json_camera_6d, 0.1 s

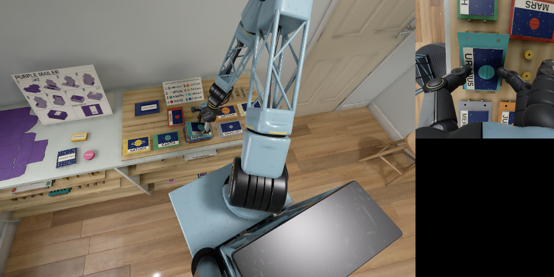R -41 -73 1036, -36 52 78, -19 -86 48, 56, tips 0 -42 176, 30 120 161, 0 37 178, -30 120 161. Camera 940, 0 -49 -87
{"arm": {"position": [-0.041, -0.073, 1.036], "rotation": [-0.912, -0.024, -0.410, -0.193, -0.856, 0.479], "gripper": 0.056, "thumb": [0.000, -0.042, 0.176], "index": [0.030, 0.120, 0.161], "middle": [0.000, 0.037, 0.178], "ring": [-0.030, 0.120, 0.161]}}

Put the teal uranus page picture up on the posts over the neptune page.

{"arm": {"position": [-0.041, -0.072, 1.036], "rotation": [-0.912, -0.025, -0.410, -0.193, -0.855, 0.482], "gripper": 0.041, "thumb": [0.000, -0.037, 0.175], "index": [0.030, 0.117, 0.164], "middle": [0.000, 0.031, 0.177], "ring": [-0.030, 0.117, 0.164]}}
